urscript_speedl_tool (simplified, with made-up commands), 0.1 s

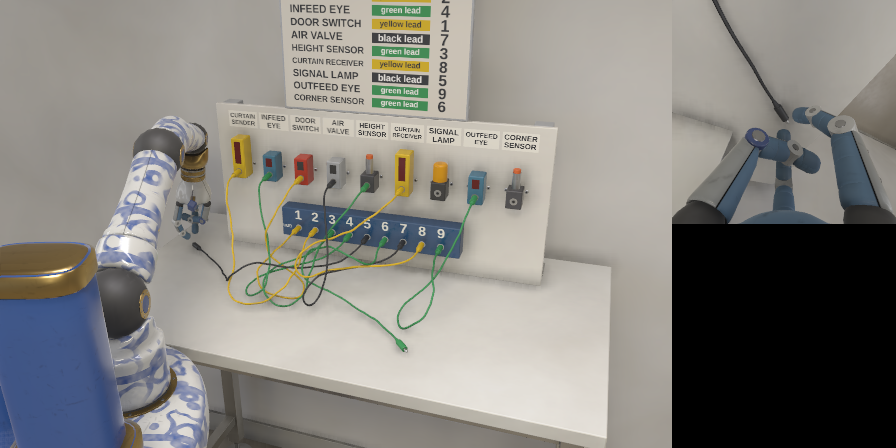R -377 728 1579, -9 100 3, -93 -10 36, 29, tips 0 29 103, 17 10 147, -17 9 146. Base. Camera 781, -1 41 91, 100 2 0

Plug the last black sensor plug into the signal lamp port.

speedl(in_tool([-0.001, 0.016, -0.005, 0.00, 0.00, 0.00]), a=5)
rq_move(204)
set_thumb([0.000, 0.000, 0.000])
set_index([0.000, 0.000, 0.000])
set_middle([0.000, 0.000, 0.000])
set_base([0.000, 0.000, 0.00])
